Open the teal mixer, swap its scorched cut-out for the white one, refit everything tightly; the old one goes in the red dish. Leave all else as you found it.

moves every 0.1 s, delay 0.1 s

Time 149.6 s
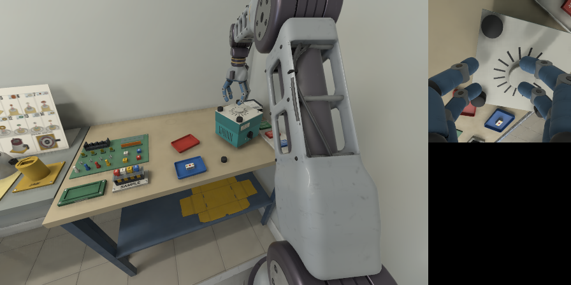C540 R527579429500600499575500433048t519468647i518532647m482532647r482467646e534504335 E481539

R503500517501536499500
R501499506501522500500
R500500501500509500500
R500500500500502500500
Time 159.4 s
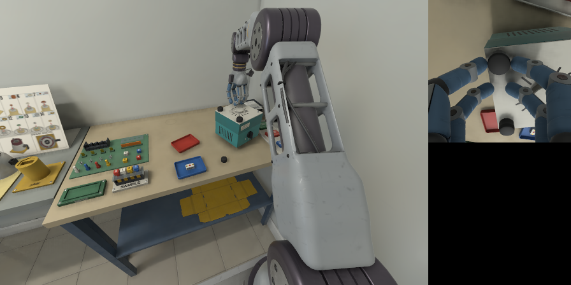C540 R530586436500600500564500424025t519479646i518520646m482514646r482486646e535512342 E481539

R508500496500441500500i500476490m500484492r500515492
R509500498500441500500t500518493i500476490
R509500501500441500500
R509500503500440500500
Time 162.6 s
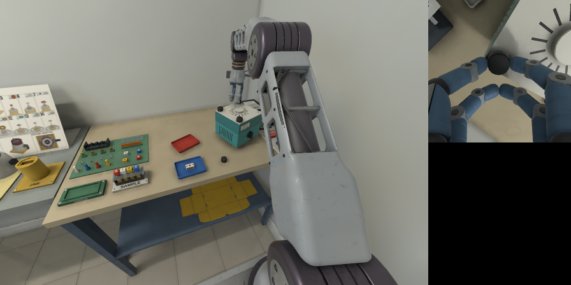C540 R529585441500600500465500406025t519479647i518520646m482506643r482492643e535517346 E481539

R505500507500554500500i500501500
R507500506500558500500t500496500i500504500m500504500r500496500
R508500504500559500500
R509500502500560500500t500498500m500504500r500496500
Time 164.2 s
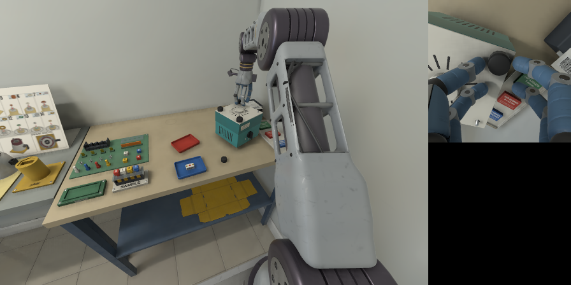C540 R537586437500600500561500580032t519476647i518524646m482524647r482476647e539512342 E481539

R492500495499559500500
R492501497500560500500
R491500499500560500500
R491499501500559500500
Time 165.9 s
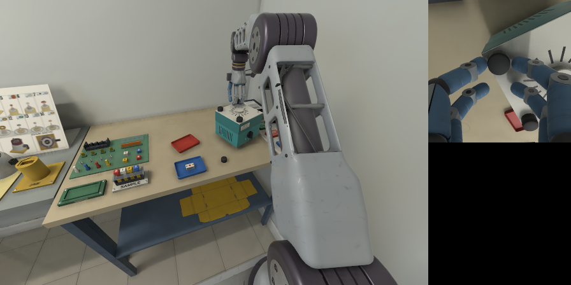C540 R529586438500600500527500404026t519479647i518521647m482521647r482479647e535514344 E481539

R501500498500484500500i500500499m500495500r500505500
R503500496500470500500t500508497i500491497m500492497r500508497
R505501494500456500500t500515495i500482493m500484493r500516493
R506500494500447500500t500519493i500475490m500480490r500521490
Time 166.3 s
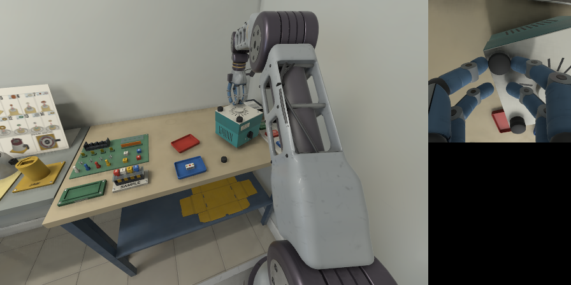C540 R529586437500600500550500413024t519480646i518520646m482515646r482485646e535513343 E481539

R508500495500442500500r500515493
R509500496500441500500t499519493i500475490
R509500498500441500500m500489495
R509500501500441500500
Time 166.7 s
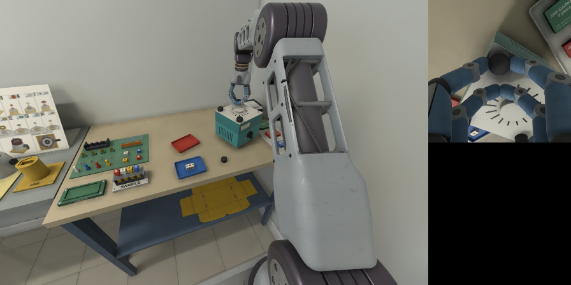C540 R532586435500600500597500478021t519481646i518519646m482506642r482495642e536510341 E481539

R509501503500441500500
R509501504500441500500
R508500506500441500500
R506501508500441500500
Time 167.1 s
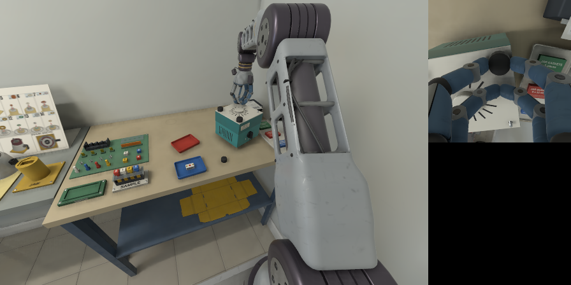C540 R536585436500600500579500561021t518482647i518519646m482506642r482495642e538511341 E481539

R504501509500440500500
R502500509500440500500
R500501510500441500500
R498501510500441500500
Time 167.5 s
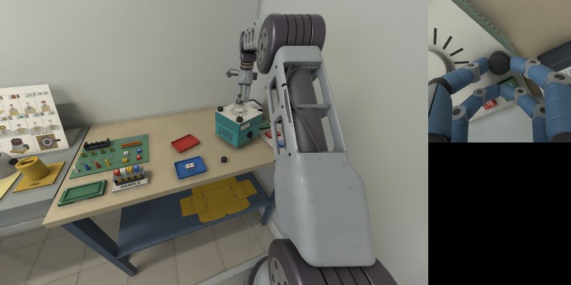C540 R538585439500600500503500600021t518482647i518519646m482506642r482495642e539515344 E481539

R496501509501441500500
R494501508501441500500
R492500506501441499500
R491501505500441499500
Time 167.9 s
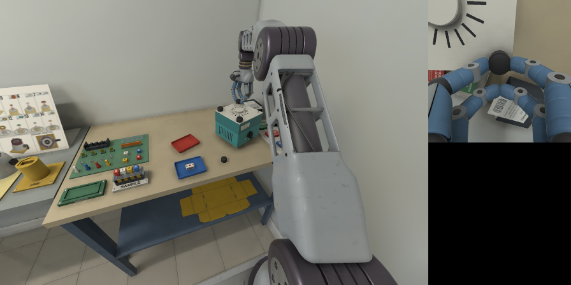C540 R537585443499600500426500567021t518482647i518519646m482506642r482495642e538520348 E481539

R491501503500441500500
R491501501500441500500
R491501498500440500500i499475489
R491501496500440500500
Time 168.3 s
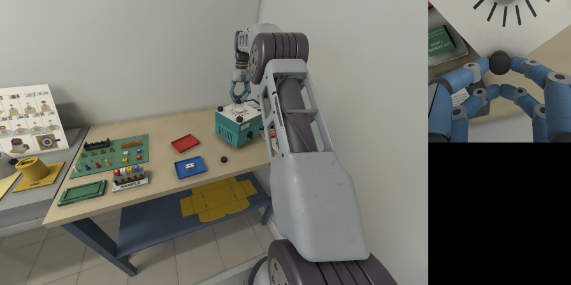C540 R533585444500600500401500486021t518482647i518519647m482506642r482495642e536522349 E481539

R492501495500441500500
R494500493500443500500
R496501493500451501500i499475489
R497501494500462501500i499475489
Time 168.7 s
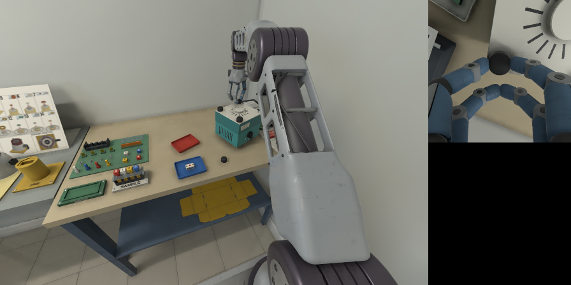C540 R530585442501600500447500415021t518482647i518519647m482506642r482495642e535519347 E481539

R499501497500478500500i499475489
Ri498475489
Rt501518493i498475489
Ri498475489
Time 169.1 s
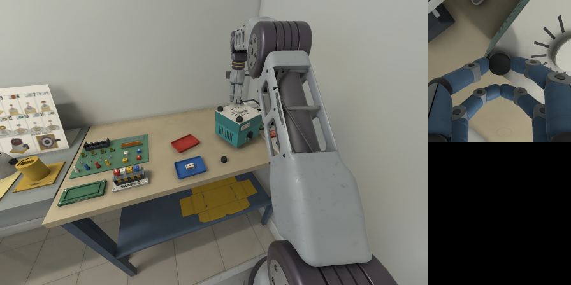C540 R529585440500600500481500402021t518482647i518519646m482506642r482495642e534517346 E481539

R500501500t500514495i499480492m500492496r500508496
Rt500505499i499493498m500497499r500503499
R500501500500504500500t499500500i500501500m500501500r500499500
R501501502500517500500t499500500
R502501505500531501500t500500499m500501500
R503501506500543501500t500500499i500501500r500499500
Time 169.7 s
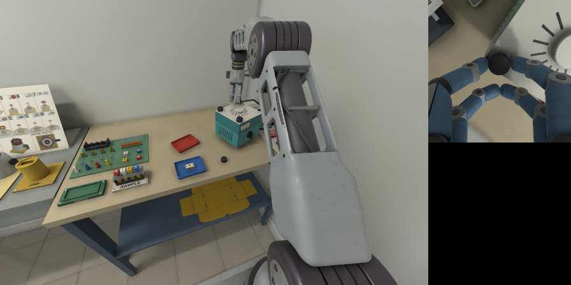C540 R529585441501600500471500404025t518480647i518521647m482507642r482493642e534517346 E481539

R505500506500551500500t500497499i500503500m500502500r500497500
R507500506500555500500t500495500i500505500m500510502r500490502
R508500505500556500500t501495500i500504500m500512503r500488503
R508499503500555500500t501499500i500501500m500512503r500488503
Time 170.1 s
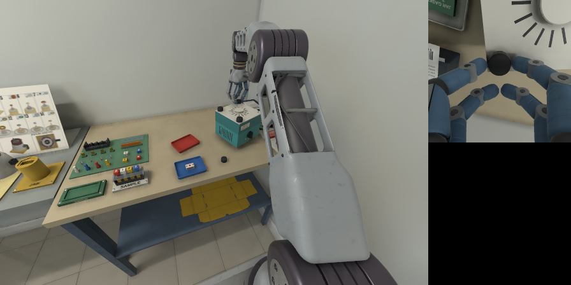C540 R531586443500600500416500446030t518477647i518524647m482510643r482489643e536521348 E481539

R508499501500555500500i500499500m500508502r500492502
R508500499500556500500
R508500498500556500500m500503501r500497501
R508500496500556500500
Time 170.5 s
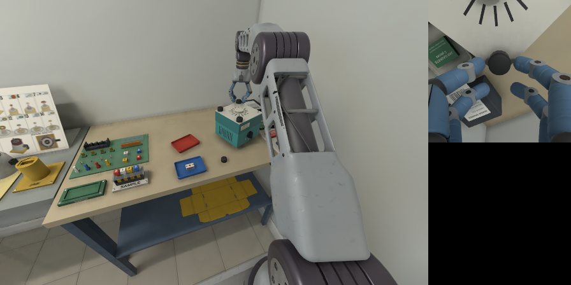C540 R535586444500600500403500526033t519476647i518525647m482522646r482478646e537521349 E481539

R507500494500555500500
R505500493500555500500
R503500492500556500500
R502500491500556500500
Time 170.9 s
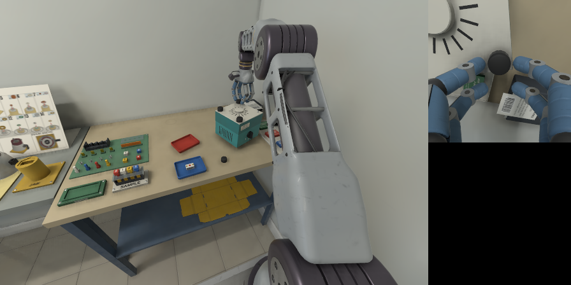C540 R538586442500600500453500588032t519476647i518524647m482524647r482476647e539518347 E481539

R500500491500555500500
R498500492500555500500
R497499492500556500500
R495501493500556500500
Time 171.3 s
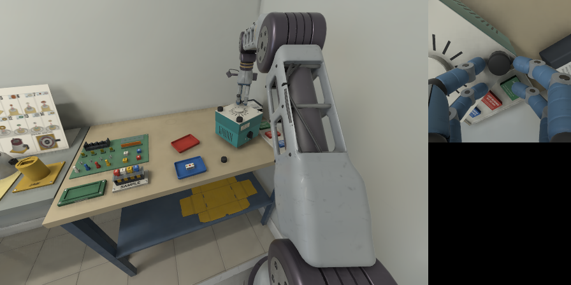C540 R538585438500600500533500594032t519476647i518524647m482524647r482476647e539513343 E481539

R494500494500554500500
R494500495500547500500
R495500497500537500500
R497500499500521500500
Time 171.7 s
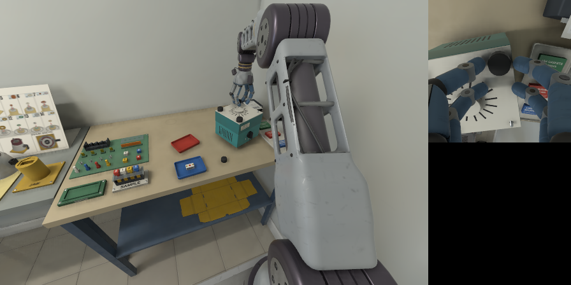C540 R535586435500600500590500544032t519476647i518524647m482524647r482476647e538510341 E481539

R499500500500508500500
hold
hold
R501500500500498501500t500502500i500498500m500498500r500502500
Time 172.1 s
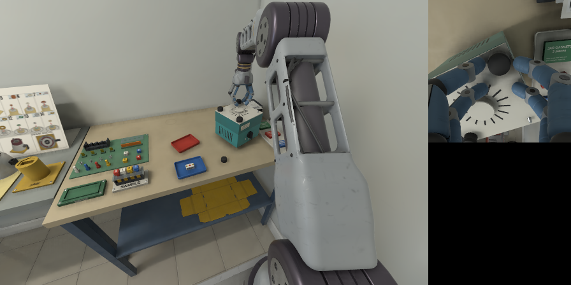C540 R535586435500600500597500525032t519476647i518524647m482524647r482476647e537510341 E481539

Rt500505500i500494500m500495500r500505500
R500500501500498500500m500495500
R500500501500495500500t500505500i500494500m500495500r500505500
R502500501500484500500t500499500i500499500m500495500r500505500
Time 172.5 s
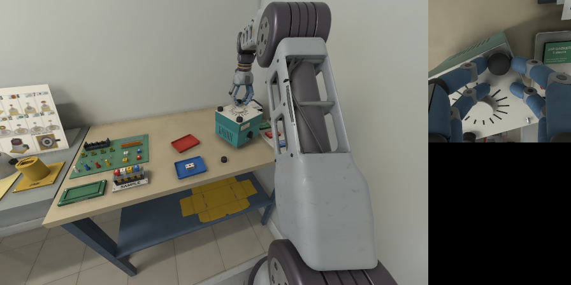C540 R535586435500600500596500528026t519479647i518521647m482520647r482480647e537510341 E481539

R504500502500470500500t500502500i500497499m500499500r500501500
R506500504500457500500t500508497i500488495m500491496r500509496
R506500506500447500500t500515494i500478491m500483492r500517492
R505500508500443500500t500519492i500474488m500478490r500521490
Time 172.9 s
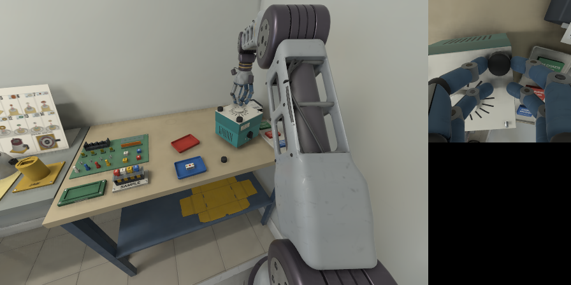C540 R536586436500600500577500564024t519480647i518520647m482515646r482485646e538511342 E481539

R504499509501442500500i500475489m500485493r500514493
R502499509501442500500i500474489r500511495
R500499509500442500500
R497499509500443500500
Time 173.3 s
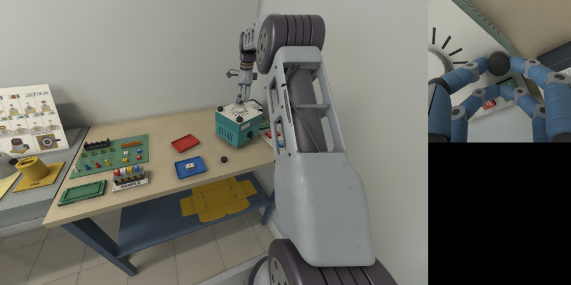C540 R538586439500600500503500600021t519481646i518518646m482505642r482494642e539515345 E481539

R496499509500443500500
R495498507500442500500
R493498506500442500500
R492497505500442500500
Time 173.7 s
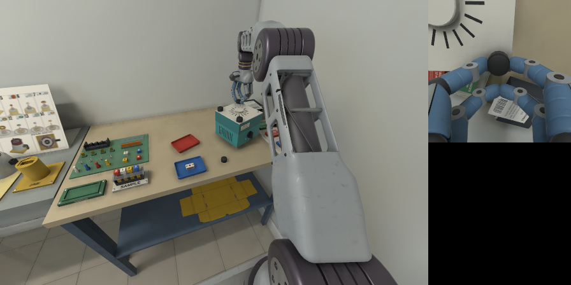C540 R536586443500600500426500567021t519481646i518518646m482505642r482494642e538520348 E481539

R492497503500442501500
R491497501500442501500
R491497499500444500500
R493498498501452500500
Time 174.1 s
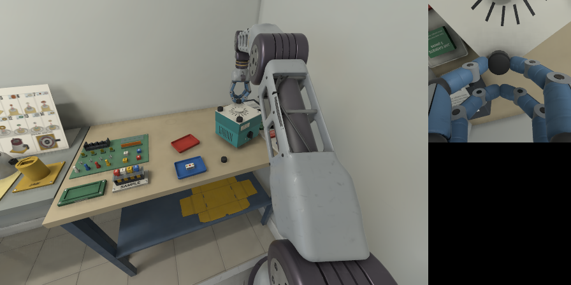C540 R533585444500600500401500488021t519481646i518519647m482505642r482494642e536522349 E481539

R495499497500462500500
R497501498500478500500
hold
R500500500
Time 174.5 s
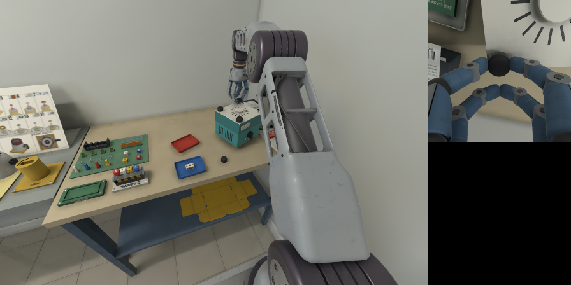C540 R530585443500600500422500437021t519481646i518518646m482505642r482494642e535520348 E481539

hold
R500499500
R500491500
R500484500
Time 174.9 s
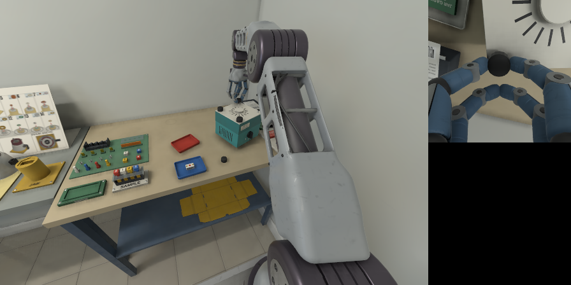C540 R530585443500600500422500437021t519481646i518518646m482505642r482494642e535520348 E481539

R500485500
R500490500
R498495497499505500500
R494499491500512500500
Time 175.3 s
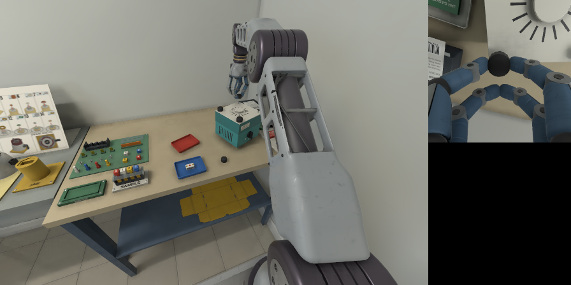C540 R530579443500600500422500437021t519481646i518518646m482505642r482494642e535520348 E481539

R485500478500522500500
R477499464500531500500
R471500455500537500500
R468500451500538500500
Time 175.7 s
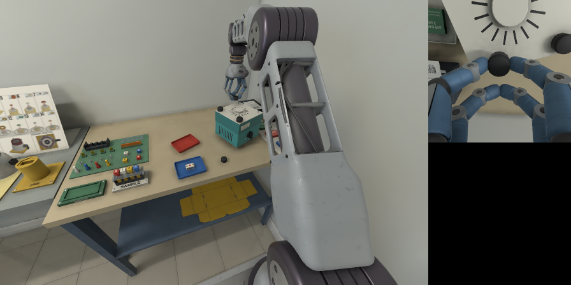C540 R524579434500600500407500463021t519481646i518518646m482505642r482494642e533509340 E481539

R467500450500539500500
R467500450499539500500
R468500451499539501500
R470501453499539501500
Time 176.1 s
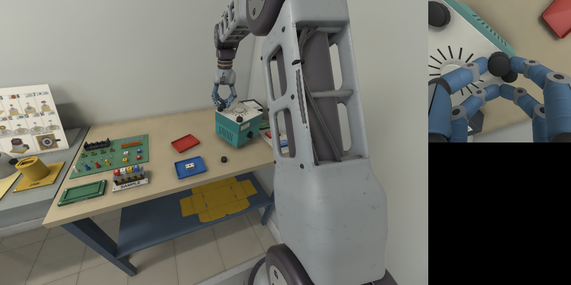C540 R510579413500600501402500520021t519481646i518518646m482505642r482494642e527493322 E481539

R475506462499539500500
R482514473499539500500
R490530486500538500500
R496545494500536500500
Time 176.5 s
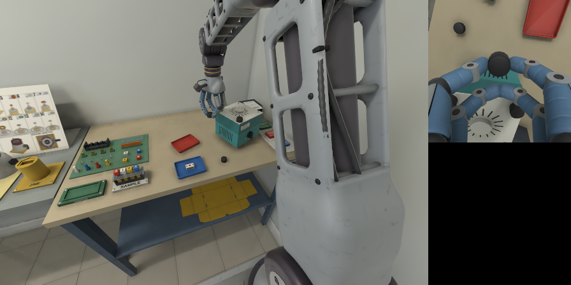C540 R499582397500600500429500570021t519481646i518518646m482505642r482494642e524486311 E481539

R499556499499529501500
R500557500500520501500
R501554501500511500500
R500548500
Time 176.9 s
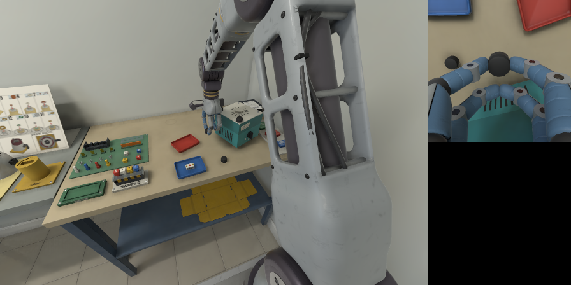C540 R498603396500600500465500594021t519481646i518518646m482505642r482494642e522491318 E481539

R500539500
R500530500
R500519500
R500512500
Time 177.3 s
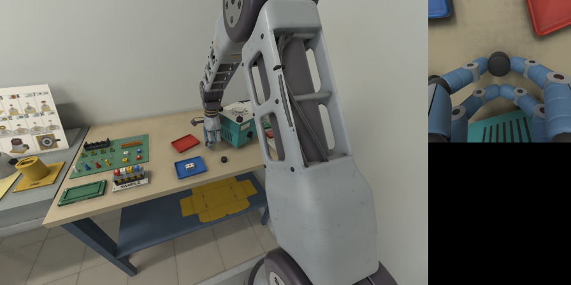C540 R498621396500600500468500595021t519481646i518518646m482505642r482494642e519497325 E481539

R500505500
Rt499518493i501475489
hold
hold
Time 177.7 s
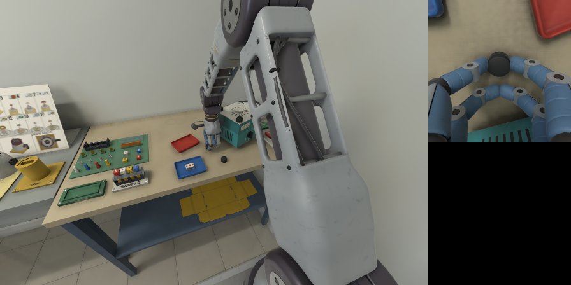C540 R498624396500600500468500595021t518481646i518518646m482505642r482494642e519499327 E481539

Rt500514495i501481493m500492497r500509497
Rt500505499i500493498m500497499r500503499
Rt501500500i500500501m500500499r500499500
Rt500500499i500501500m500500499
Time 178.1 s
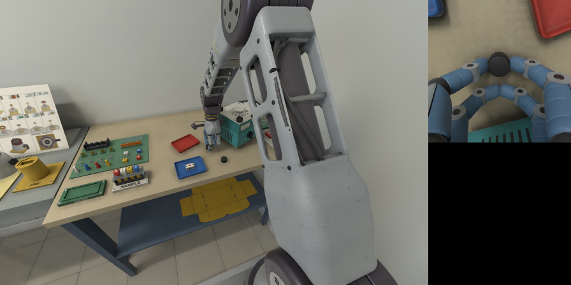C540 R498624396500600500468500595021t518481647i518518647m482506642r482494642e519499327 E481539

Rt500499499m500501499r500499499
Ri500500499m500501500
Rt500498500i500502499m500503500r500497500
Rt500493500i500506499m500511502r500489502
